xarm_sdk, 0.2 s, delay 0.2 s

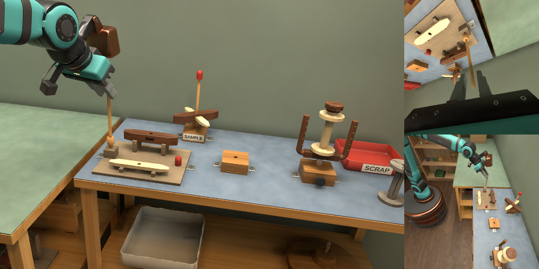R 694 -458 189, 54 -39 -75, 58 81 0, 24. Camera -91 -510 453, 88 -22 -43, -20 -98 8
arm.set_servo_cartesian([694.3, -457.7, 189.3, -179.9, 41.8, 144.4])
arm.set_gripper_position(184)

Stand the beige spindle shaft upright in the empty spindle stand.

arm.set_servo_cartesian([707.0, -467.0, 171.5, -179.9, 41.9, 144.4])
